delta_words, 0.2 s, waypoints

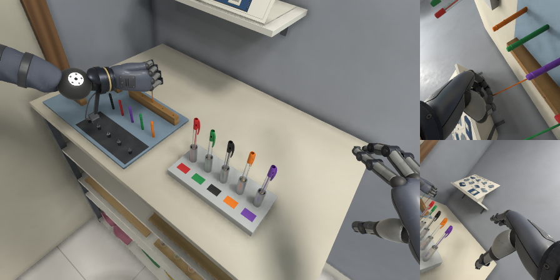R 257 313 209, -5 68 73, -4 -73 68, 96, tips 15 -12 123, 21 106 124, 4 106 125, -13 107 122, -28 104 102. L -134 410 645, 27 19 94, -96 0 27, 0, tips 18 -38 106, 20 -51 108, 7 -43 70, -10 -41 62, -22 -40 57. Base. Camera 553, 6 72 69, 100 -8 0

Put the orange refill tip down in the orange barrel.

R right 0t500500500i500500500m500500500r500500500l500500500 L right 12 up 30 near 12 cw 2t499499500i500502499m500500500r500500500l500500500 B500500500
